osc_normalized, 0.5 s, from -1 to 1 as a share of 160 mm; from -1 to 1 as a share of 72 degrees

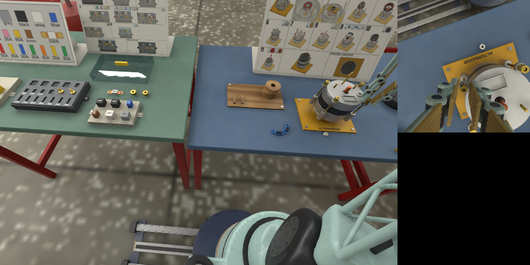R 526 -367 977, 0 0 -100, 46 89 0, 20. Base. Camera 48 214 1443, 53 3 -85, 7 -100 0

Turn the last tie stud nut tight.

[-0.001, -0.001, -0.002, 0.001, 0.000, 0.617, 0.77, 0.000, 0.000, 0.000]
